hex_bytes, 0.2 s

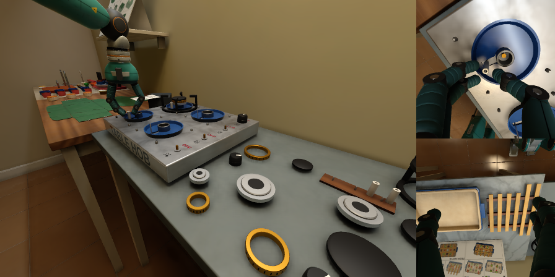R 399 -32 -308, 0 100 0, -71 0 71, 126, tips 0 -75 146, 12 74 147, -12 74 147. L -264 155 528, -6 100 1, 96 5 26, 17, tips 0 18 146, 12 -17 147, -12 -15 146. Base. Head 45 26. Camera 242, 0 44 90, 100 0 0

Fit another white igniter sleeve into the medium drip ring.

8008008008008008000008008008008008008008008008007FB8067A7800800800D53800800800800800800800800800800800800800800
